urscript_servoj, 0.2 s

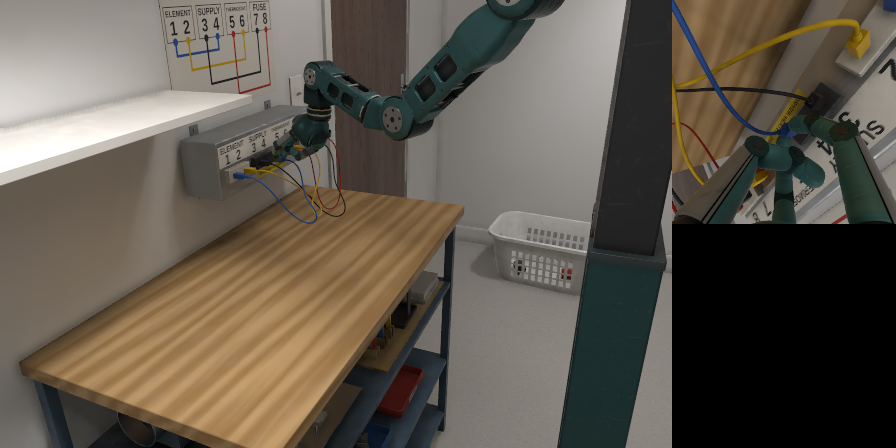R joints 21 39 72 3 -105 -20, 666 -178 208, 72 0 -69, 69 -1 72, 24, tips 0 29 105, 13 8 150, -13 8 150. Torso joints 815. Base. Camera -57 1010 603, 40 -83 -39, -90 -43 -4
servoj([0.3653, 0.6856, 1.2529, 0.0460, -1.8358, -0.3466])
rq_move(214)
set_thumb([0.000, 0.029, 0.105])
set_index([0.013, 0.008, 0.150])
set_middle([-0.013, 0.008, 0.150])
set_torso([0.815])
set_base([0.000, 0.000, 0.0000])

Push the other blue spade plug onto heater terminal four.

servoj([0.3618, 0.7028, 1.2197, 0.0451, -1.8185, -0.3433])
rq_move(239)
set_thumb([0.000, 0.030, 0.106])
set_index([-0.003, -0.002, 0.139])
set_middle([0.003, -0.002, 0.139])
